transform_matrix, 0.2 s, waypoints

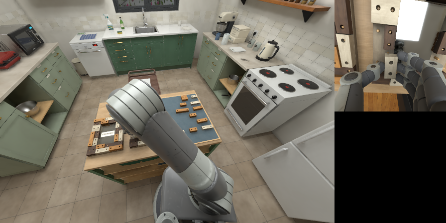R 403 416 74, 1 -4 -100, 29 -95 4, 24, tips 0 -24 176, 30 24 178, 0 24 178, -30 24 178. Base. Camera 16 161 815, 63 3 -78, 4 -100 0
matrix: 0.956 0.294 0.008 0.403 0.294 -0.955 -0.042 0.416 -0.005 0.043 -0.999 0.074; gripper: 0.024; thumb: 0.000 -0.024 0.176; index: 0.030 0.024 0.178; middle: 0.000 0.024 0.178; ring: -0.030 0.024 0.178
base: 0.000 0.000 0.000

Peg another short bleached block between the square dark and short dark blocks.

matrix: 0.968 0.250 0.014 0.403 0.250 -0.968 -0.035 0.421 0.005 0.037 -0.999 0.070; gripper: 0.009; thumb: 0.000 -0.015 0.173; index: 0.030 0.020 0.177; middle: 0.000 0.019 0.177; ring: -0.030 0.019 0.177
